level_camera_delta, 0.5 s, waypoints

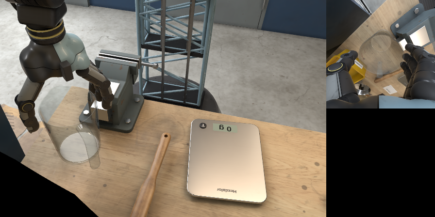R -192 493 476, -1 100 0, 81 1 59, 128, tips 0 -77 176, 30 74 178, 0 74 178, -30 74 178. Camera 633, 1 72 69, 100 -2 0

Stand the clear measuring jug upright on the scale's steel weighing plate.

R500510501500500500486t500506500i500491500m500491500r500491500
